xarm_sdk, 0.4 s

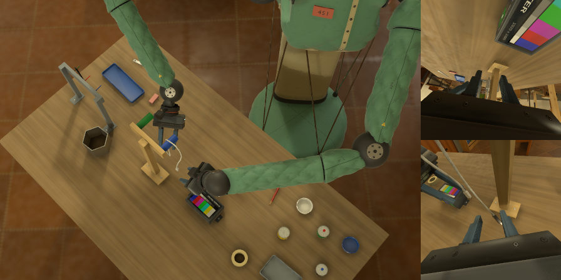R 502 -566 106, 78 -6 -62, -8 -100 0, 40. L 612 -480 101, -34 -59 -73, 87 -50 0, 40. Camera 1173 -274 1787, -39 -7 -92, -8 100 -4
right.set_servo_cartesian([501.9, -565.8, 106.1, -179.7, -51.8, -4.6])
right.set_gripper_position(308)
left.set_servo_cartesian([612.3, -480.4, 100.9, -179.9, 42.9, 60.2])
left.set_gripper_position(308)

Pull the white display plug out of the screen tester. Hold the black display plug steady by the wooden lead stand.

right.set_servo_cartesian([418.6, -548.6, 135.1, -179.8, -51.8, -4.5])
left.set_servo_cartesian([602.8, -408.0, 136.5, -180.3, 42.8, 49.5])
